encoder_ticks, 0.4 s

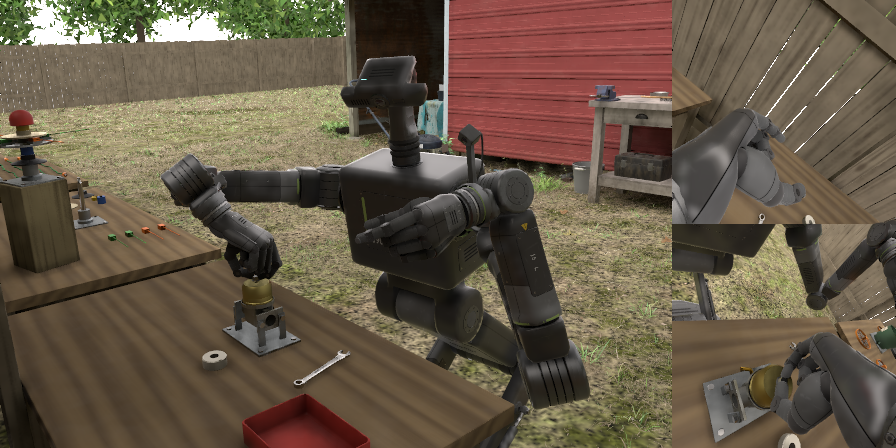R joints 106 29 -80 87 129 -86 -62, 445 -41 973, 0 0 -100, -57 82 0, 0, tips 19 36 106, 19 57 108, 6 45 63, -10 42 56, -22 42 51. L joints 48 38 18 141 58 -93 96, 446 243 1123, 54 -80 -27, -84 -55 -5, 41, tips 15 -8 125, 15 -85 126, 6 -44 74, -10 -40 66, -21 -39 59. Torso joints 183. Base. Camera 1068 800 1378, -68 -68 -28, -70 71 -4
3256,2375,1142,3041,3511,1064,1344,0,19,36,106,19,57,108,6,45,63,-10,42,56,-22,42,51,2589,2484,2251,3647,2708,993,3137,41,15,-8,125,15,-85,126,6,-44,74,-10,-40,66,-21,-39,59,183,0,0,2048

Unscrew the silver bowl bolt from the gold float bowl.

3257,2371,1140,3033,3512,1059,1345,1,19,35,106,19,58,108,6,45,63,-10,41,56,-22,42,50,2589,2484,2250,3646,2708,993,3137,41,15,-9,125,15,-85,126,6,-44,74,-10,-40,65,-21,-39,59,183,0,0,2048
